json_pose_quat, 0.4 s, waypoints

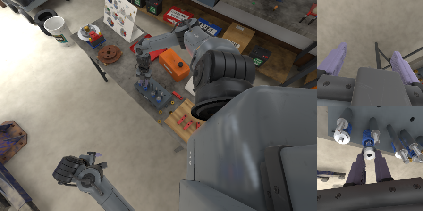R 312 -561 161, 5 26 -96, -99 17 0, 22. L 463 -7 302, 0 0 -100, 0 -100 0, 94. Base. Head -85 68. Camera 165 -57 1020, 3 -37 -93, -100 -9 0
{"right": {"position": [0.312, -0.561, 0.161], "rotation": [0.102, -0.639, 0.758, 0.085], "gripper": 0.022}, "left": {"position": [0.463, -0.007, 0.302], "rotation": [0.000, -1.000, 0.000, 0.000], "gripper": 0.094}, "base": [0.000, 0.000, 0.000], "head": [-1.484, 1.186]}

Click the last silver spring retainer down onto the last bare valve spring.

{"right": {"position": [0.311, -0.562, 0.146], "rotation": [0.102, -0.640, 0.757, 0.083], "gripper": 0.000}, "left": {"position": [0.463, -0.008, 0.302]}}
